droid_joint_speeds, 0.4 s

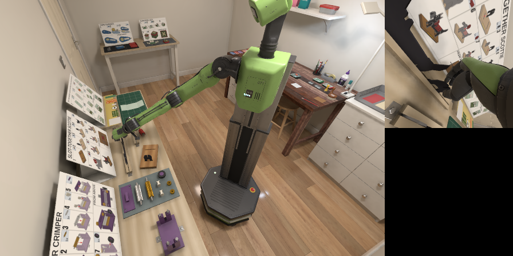R joints 13 47 46 -43 21, 384 -721 70, -36 -45 -82, 79 -61 0, 20, tips 15 30 124, 23 64 125, 6 64 126, -10 40 66. Torso joints 839. Base. Camera 867 105 940, -63 -36 -69, -49 87 0

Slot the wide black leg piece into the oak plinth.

[0.13, -0.06, -0.29, 0.22, -0.07, 0.79, 0.000, 0.000, 0.000, 0.000, 0.000, 0.000, 0.000, 0.000, 0.000, 0.000, 0.000, 0.000, 0.000, 0.000, 0.000, 0.000]
